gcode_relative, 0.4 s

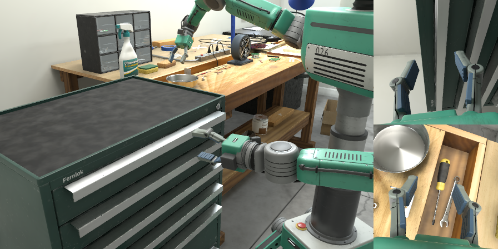R 355 -761 122, 54 37 -76, 54 -84 -2, 58. L 632 72 87, 48 -87 -10, -23 -2 -97, 60. Base. Camera 974 762 465, -37 -84 -39, -91 41 -1

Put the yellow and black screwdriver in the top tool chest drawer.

T1 G91 G1 X10.5 Y-26.3 Z-22.6 A-0.8 B0.2 C0.9 S57.6
T2 G91 G1 X27.7 Y-3.4 Z-20.0 A1.3 B-11.2 C-1.8 S59.8
